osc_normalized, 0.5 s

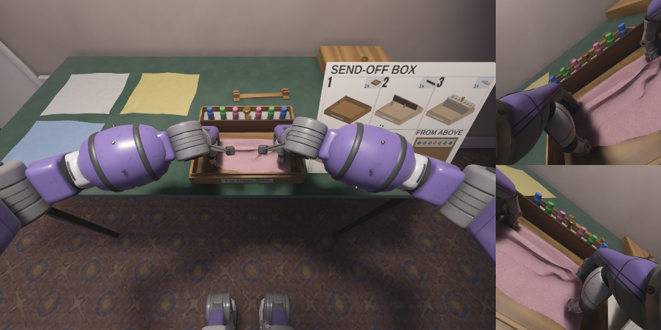R 504 -96 812, 1 0 -100, 100 2 1, 41, tips 15 19 124, 21 76 126, 4 74 125, -12 74 122. L 508 105 803, 2 0 -100, -100 0 -2, 59, tips 15 -9 124, 21 -82 125, 4 -84 125, -12 -78 122. Base. Head 0 58. Camera 156 0 1296, 53 0 -85, 0 -100 0

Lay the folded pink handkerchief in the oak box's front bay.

[0.040, -0.004, 0.000, 0.001, -0.023, 0.025, 0.62, 0.001, 0.042, -0.002, 0.000, -0.056, -0.002, 0.000, -0.039, 0.001, 0.000, -0.046, 0.001, 0.000, 0.000, 0.000, 0.000, 0.000, 0.000, -0.19, 0.000, 0.000, 0.000, 0.000, 0.000, 0.000, 0.000, 0.006, 0.000, 0.000, 0.007, 0.000, 0.000, 0.000, 0.000, 0.000, 0.000]
